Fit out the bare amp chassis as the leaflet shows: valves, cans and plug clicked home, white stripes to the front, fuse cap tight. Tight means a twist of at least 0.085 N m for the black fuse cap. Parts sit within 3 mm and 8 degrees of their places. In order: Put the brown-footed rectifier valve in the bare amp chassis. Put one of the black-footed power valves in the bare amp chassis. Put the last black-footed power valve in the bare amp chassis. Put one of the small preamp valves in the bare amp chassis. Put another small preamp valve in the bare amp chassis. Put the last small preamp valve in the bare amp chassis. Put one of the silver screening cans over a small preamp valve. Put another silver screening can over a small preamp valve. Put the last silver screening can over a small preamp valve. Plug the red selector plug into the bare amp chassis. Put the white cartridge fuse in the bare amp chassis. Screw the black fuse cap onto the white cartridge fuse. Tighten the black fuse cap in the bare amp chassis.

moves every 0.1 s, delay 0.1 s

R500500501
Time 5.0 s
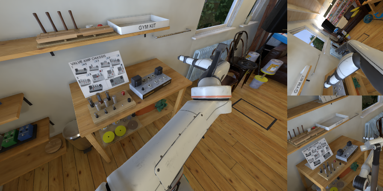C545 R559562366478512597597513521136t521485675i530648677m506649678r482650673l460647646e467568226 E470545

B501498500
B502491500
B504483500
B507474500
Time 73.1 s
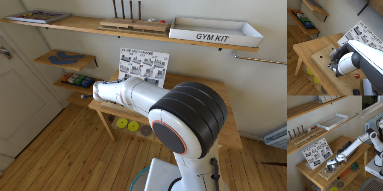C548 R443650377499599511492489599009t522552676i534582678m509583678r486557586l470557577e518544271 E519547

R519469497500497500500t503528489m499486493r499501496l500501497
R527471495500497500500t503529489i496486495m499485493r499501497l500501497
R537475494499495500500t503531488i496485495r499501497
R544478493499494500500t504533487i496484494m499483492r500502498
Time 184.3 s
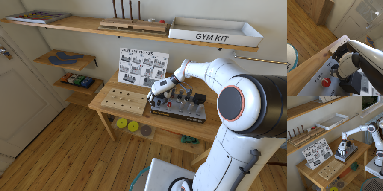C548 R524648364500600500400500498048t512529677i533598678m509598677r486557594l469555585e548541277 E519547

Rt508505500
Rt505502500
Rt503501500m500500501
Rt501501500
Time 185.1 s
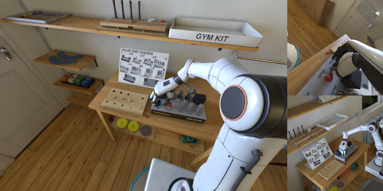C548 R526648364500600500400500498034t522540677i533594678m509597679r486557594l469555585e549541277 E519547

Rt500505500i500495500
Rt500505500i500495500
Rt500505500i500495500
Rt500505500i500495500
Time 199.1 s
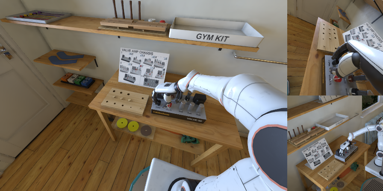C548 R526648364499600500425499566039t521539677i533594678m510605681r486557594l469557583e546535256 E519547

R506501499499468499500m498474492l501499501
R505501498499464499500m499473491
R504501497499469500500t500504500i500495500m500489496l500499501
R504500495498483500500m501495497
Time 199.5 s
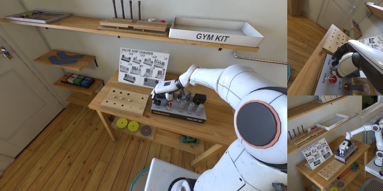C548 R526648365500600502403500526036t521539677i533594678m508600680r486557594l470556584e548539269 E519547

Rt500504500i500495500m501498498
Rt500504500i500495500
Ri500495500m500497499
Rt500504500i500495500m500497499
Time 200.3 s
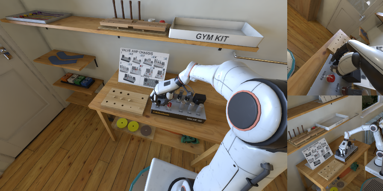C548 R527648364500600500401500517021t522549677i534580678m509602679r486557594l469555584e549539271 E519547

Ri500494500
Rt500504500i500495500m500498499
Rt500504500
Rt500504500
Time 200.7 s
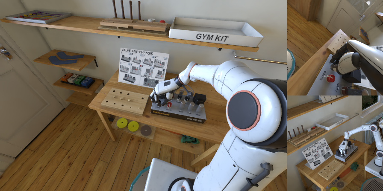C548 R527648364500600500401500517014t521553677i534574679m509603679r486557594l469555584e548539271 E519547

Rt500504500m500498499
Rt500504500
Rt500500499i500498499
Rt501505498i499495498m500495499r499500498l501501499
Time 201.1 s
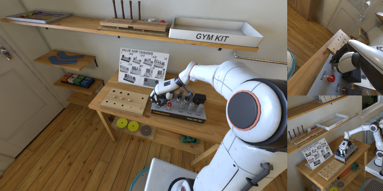C548 R527648364500600500401500517009t521558677i534573679m509603678r486557594l469555584e549539271 E519547

Rt501512495i498492497m500492498r500500496l501501496
Rt502519493i497490496m500489497r500500496
Rt501512495i498493497m500492497r500500496l501501496
Rt501503499i499496499m500496499r500500496l501501496
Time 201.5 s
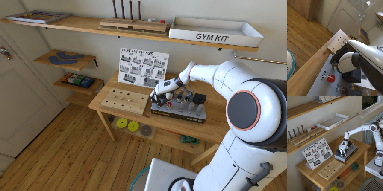C548 R526648364500600500401500517003t521562675i534572678m509600678r486557590l470556581e549539271 E519547

Rt501496501i500499500m500499500r500500496
Rr500501496l500501497
hold
Rt501501500i499498499m500497499r499502498l500500499
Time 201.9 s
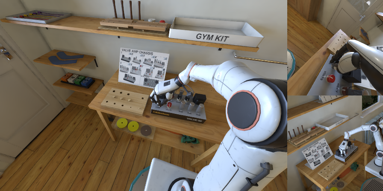C548 R527648364500600500401500517007t520558675i534572678m509602678r486557586l470558577e549539271 E519547

Rt502510497i498494498m500493498l500500501
Rt503518494i497491496m500489497r499502498l500500499
Rt502512496i498493497m500492497r500501496l500501497
Rt502502499i499497499m500496499
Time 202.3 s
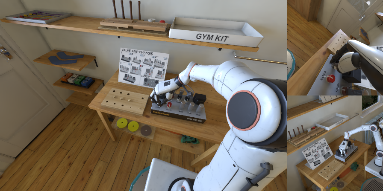C548 R526648364500600500401500517002t520563674i533572678m509600678r486559583l469558575e549539271 E519547

Rt501495501i500499500m500499500r500501496l500501497
Rr500501500l501500500
Rr500500502l501499502
Rt501501500i500498499m500497499r500499504l501498504
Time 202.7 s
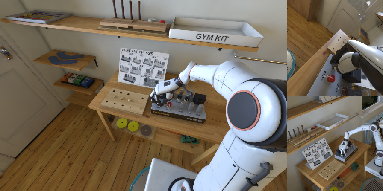C548 R527648364500600500401500517007t520558675i534571678m509602678r486560581l469559574e549539271 E519547

Rt502510497i499494498m499493498r500499503
Rt503518494i497491496m499489496r500500501l501500501
Rt503512496i498493497m499492497r500501496l501501497
Rt502501500i499497499m500496499
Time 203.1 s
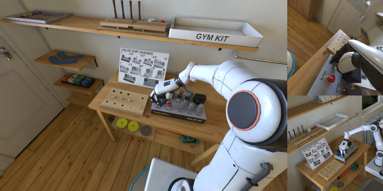C548 R526648364500600500401500517001t519563674i534571678m509600678r486559583l470558575e549539271 E519547

Rt501495501i500499500m500499500l500501497
Rt501495501r499501500l500501500
Rr499500503l500500502
Rt502501500m500497499r500499504l501499504
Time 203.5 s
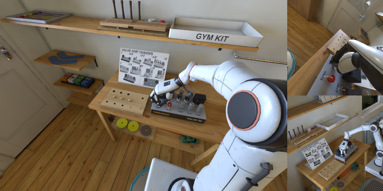C548 R527648364500600500401500517007t520558675i534571678m509602678r486560581l469559574e548539271 E519547

Rt502509497i498495498m500493498
Rt503517494i497491496m500489497r500501500l500500501
Rt502511496i498494497m500492497r500501496l500501497
Rt502501500i500498499m500496499
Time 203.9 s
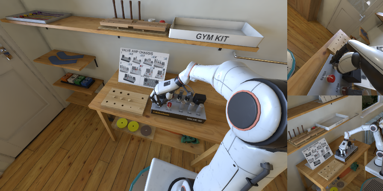C548 R526648364500600500401500517001t519563674i534571678m509600678r486560583l469558576e549539271 E519547

Rt502495502i500499500m500499500r500501496l500501497
Ri500499500r500501500l501500500
Rt501497501r500500503l501499502
Rr500499504l501499503
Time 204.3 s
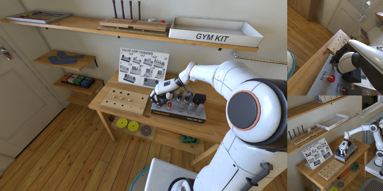C548 R527648364500600500401500517006t520559675i534571678m509602678r486560582l469558575e549539271 E519547

R501499499500504500500r500499503l501499503
R501499499500514500500t502505498i499497499m500495498r500499503l500499503
R501499498501522500500t503513495i498493497m499491497r499500501l500500501
R501499499501525500500t503515494i497492496m499489496r499501497l500501498
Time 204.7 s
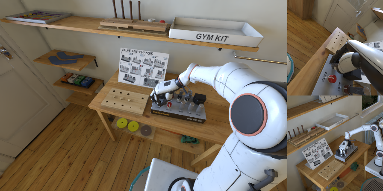C548 R526648363500600499406500535004t520561674i534570678m510603678r486559585l469557577e548538266 E519547

R502499500501521500500t502506498i498496498m499492498l501501497
R504499501502512499500t501496501i499500500m499496499r500501496l501501497
Rt501494502m498497500r500501497l500501498
Ri500499500m498496499r500500501l501500500
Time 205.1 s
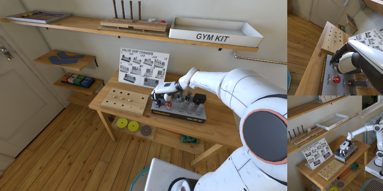C547 R526648363500600500414500552008t519559674i534571678m510605679r486560581l469559573e547536260 E519547

Rr500499503l501499502
Rt501499500r500499504l501498503
R503499501500508500500t502508497i499495498m499489497l500499503
R503499500500518500500t503516495i498492497m499486496r500501500l500500501
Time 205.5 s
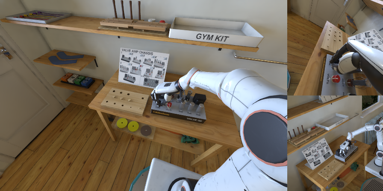C548 R526648363499600499417500555008t520559675i534571678m510606679r486559584l469557577e547536259 E519547

R504499500501517499500t503517494i497491496m498484496r500501497l500501498
R505499500501509499500t502507498i498495498m498488497r500501496l501501497
Rt501497501i499499499m498492498l501501497
Rt501494502i500499500m498493498r499501497l500501497
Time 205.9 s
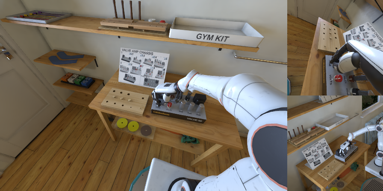C548 R526648363499600499426500567005t519563674i534571678m511607679r486560581l469558574e546535255 E519547

Ri500499500r499500500l500500501
Rt501496501i500499500r500499502
Rt501493501i501506501m498490498r500500504l500500503
Rt501485501i501515501m498488498r500499505l500500504
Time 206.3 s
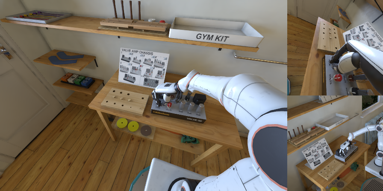C548 R526648363499600500426500567012t520557675i534572678m511609679r486560583l469558575e546535255 E519547

Rt501481501i501520501m498487499r500498510l500498505
Rt501485501i500519500m498485499
Ri498511499m498483498r500499506l501499503
Rm497481496r500500503l501500502
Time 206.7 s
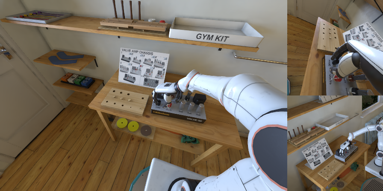C548 R526648363499600500426499567041t521539676i535594679m511607681r486557592l469557580e546535255 E519547

Rm497479494l501500502
Rm497478494l500500502
Rm497476493l500500502
Rm498474492
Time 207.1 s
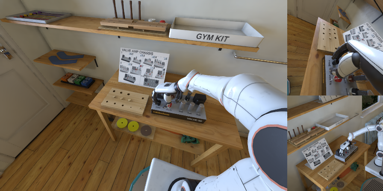C548 R526648364499600500426499567041t521538677i533595678m510606681r486558594l469557583e546535255 E519547

Rm498473491l501499501
Rm498472490l501499501
R506501501500500499500m498470489
R503501509500494499500m498469489
R500500516500486499500m498469488
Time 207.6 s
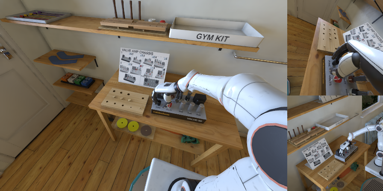C548 R525648364499600500424499565039t521538677i533595678m509601680r486557594l470556584e547536258 E519547

R502499514501477499500m498473488
R503499505500469500500m499481491
R502499500500466500500m500488494
R502499499500467500500m500492496
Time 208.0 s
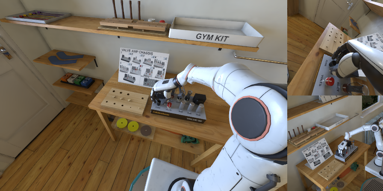C548 R524648369500600500405500530030t521538677i533595678m507583673r486557594l470556584e548540273 E519547

R502499498499480500500m500495497
R501499497m501498499
R501499496499499500500m501501500
R500499496m501503501
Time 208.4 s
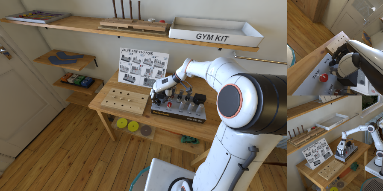C548 R525648370500600501400500506029t521538677i533595678m508582673r486557594l470556584e549542279 E519547

R500499496t500498500i500502500m501506502
Rt500496500i500504500m501511502
Rm501513503
Rm501511502
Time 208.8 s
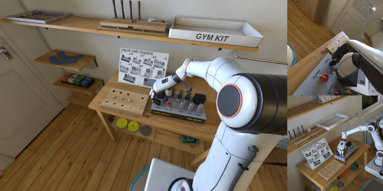C548 R525648369500600500400500505040t521535677i533598678m509594676r486557594l470556584e548542279 E519547

Rm500506502
Rm500502501
hold
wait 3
R500499499
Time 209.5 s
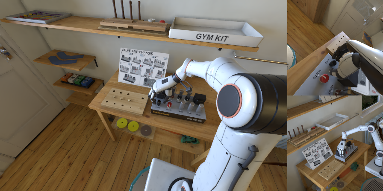C548 R524648369500600500400500505044t521534676i533599678m509599678r486557594l470556584e548542279 E519547

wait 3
Rt500505500i500495500m500495500
hold
Rt500505500m500495500
Rt500504500i500495500m500495500
Rt500504500m500495500
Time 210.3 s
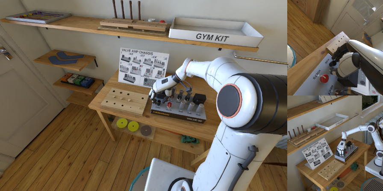C548 R524648369500600500400500505033t521539676i533594678m509594678r486557594l470556584e548542279 E519547

Rt500504500i500495500m500495500
Rt500504500i500495500m500495500
Rt500504500i500495500m500495500
Rt500504500i500495500m500495500
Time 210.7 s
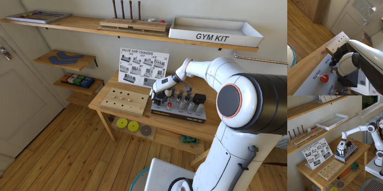C548 R524648369500600500400500505022t521545677i533588678m509588678r486557594l470556584e548542279 E519547

Rt500504500i500501500m500501500
Rt500504500
Rt500503499i500496499m500496499
Rt501509497i499490498m499491497r500500496l501500498
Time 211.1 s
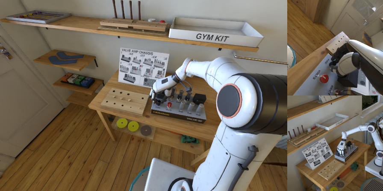C548 R524648369500600500400500505019t521548677i534588678m509588678r486557594l470556584e548542279 E519547

Rt502516494i498486496m499487495l501501496
R501500499500506500500t502519494m499488495r500500496
R501499498500516500500t502519494r500500496l501501496
R501499498501523500500r500500496l501501497
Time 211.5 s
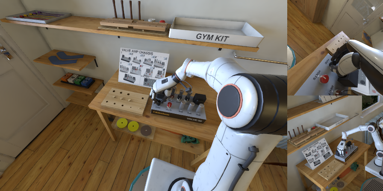C548 R524649369500600499401500512015t520548676i534584678m509585678r486557590l470557580e548541276 E519547

R501499499501525500500t504519494r500501496l500501497
R501499499501525500500t506519494r500501496l500501497
R501499499501525500500
R501498499501520500500t510519494m500488495r500501496l500501497
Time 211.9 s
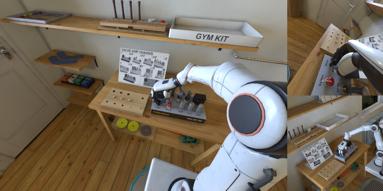C548 R524649369499600499414500552014t514549675i534582677m509586678r486558584l470558576e547537265 E519547

R502498500
R502498500501503499500t514519495m499487495r499501497l500501497
Rt515519495r499501497
hold
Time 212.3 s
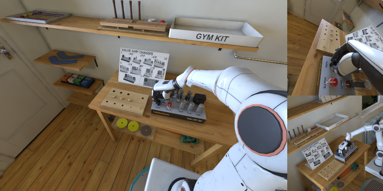C548 R524649368500600499419500558013t514549675i534582677m509587678r486559581l469559573e547537263 E519547

Rt516519494m499486494r500502498
R502499500501507500500
R502499500501517500500
R501498500501518500500t517519494
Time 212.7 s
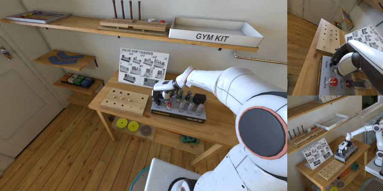C548 R524649368500600500423500564013t515550675i534582677m508586678r486561579l469559572e546536260 E519547

hold
hold
Rt505518494i498494498m500485494
hold
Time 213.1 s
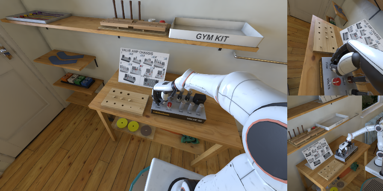C548 R524649368499600500431500572011t528551675i534580677m508587678r486561579l469559572e546536257 E519547

Rt500508498i499497499m500492497
Rt498499500i500501500m499500500
Rt499498500m500501500
Rt499498500i500502500m500502500
Rt499498500i500502500m500502500
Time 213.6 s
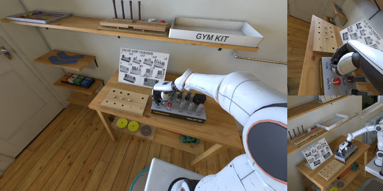C548 R524649368499600500431500573015t527549676i534582677m508589679r486561579l469559572e546536257 E519547

Rt499497500i500503500m500502500
Rt497490500i500511500m500507499r500500504l501498504
Rt496489500i500514500m501506499r500498505l500498504
Rt496492500i499513500r500497510l501497508
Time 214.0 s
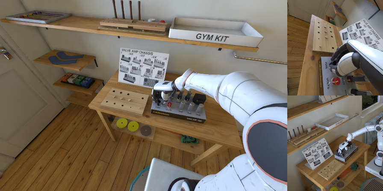C548 R524648369500600500432499573028t525543676i534590677m508593678r486560581l469558574e546536257 E519547

Ri499504500l501498506
Rt499499501i499499501r500500505l501500505
Rr500500503l500500502
Rr500500503l500500503
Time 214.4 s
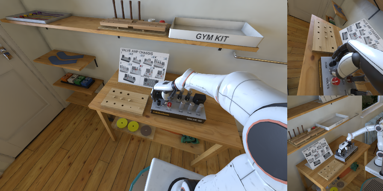C548 R524648369500600500432500573039t522537676i533597678m509596678r486558590l470556581e546536257 E519547

Rt499500500
Rr500499502
R501495499l501500501
R501488499
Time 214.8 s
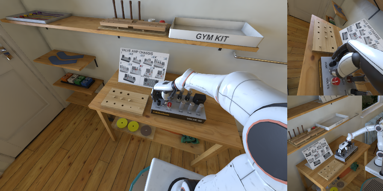C548 R524648369500600500432500573038t521537677i533596678m509596678r486557593l470556584e546536257 E519547

R501479498r500500501
R501473497502500500500
R501470493504500501500t500495500i500505500m500506500
R501471489507500501500t500489500i500511500m500511500
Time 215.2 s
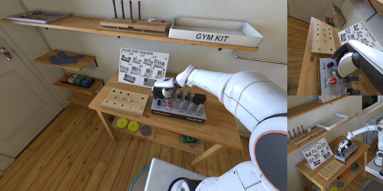C548 R524639368499600503432497573039t521536677i533596678m509596678r486557594l470556584e545535249 E519547

R500473485508500501500t500484500i500516500m500516500
R500475481509500502500t500484500i500516500m500516500
R501478478509500502500
R502480475509500502500
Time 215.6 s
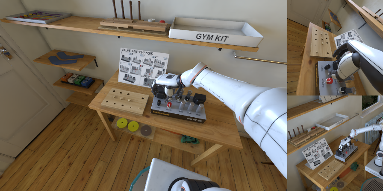C548 R524627362497599517432486572074t521519677i533614678m509615678r486557594l470556584e543536231 E519547

R502481471507500502500m500501500
R501484468504500501500
R501489475502500500500
R500495488
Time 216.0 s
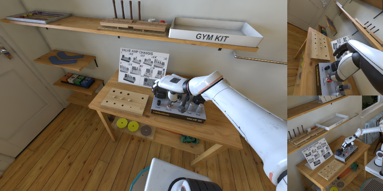C547 R525619350495596528433476570080t521516677i533617678m509617678r486557594l470556584e540541212 E519547

hold
hold
hold
hold
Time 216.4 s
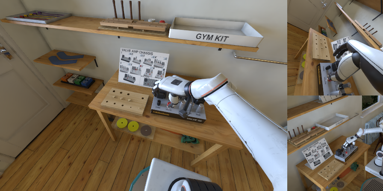C547 R524618348495596527433477570080t521516677i533617678m509617678r486557594l470556584e540541212 E519547

hold
R501500501
hold
hold
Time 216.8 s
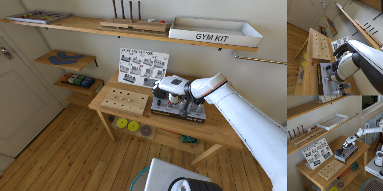C547 R525619349495596527432477570080t521516677i533617678m509617678r486557594l470556584e540541212 E519547

R501499499
hold
hold
hold
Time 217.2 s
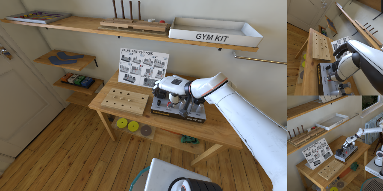C547 R525618348495596527432477570080t521516677i533617678m509617678r486557594l470556584e540541212 E519547

hold
hold
hold
hold
